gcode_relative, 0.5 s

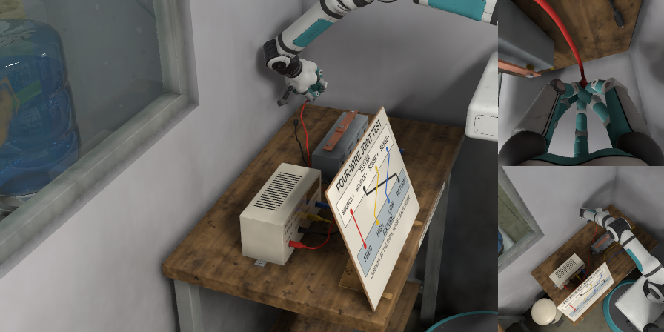R 674 -249 153, -21 -69 -69, 29 -72 63, 0, tips 0 -11 146, 18 2 145, 3 0 140, -5 8 144, -8 -3 144. Base. Camera -12 1611 1069, 38 -77 -51, -91 -42 -5

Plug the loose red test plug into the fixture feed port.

G91 G1 X-11.5 Y23.8 Z16.2 A-4.6 B3.1 C10.9 S0.0
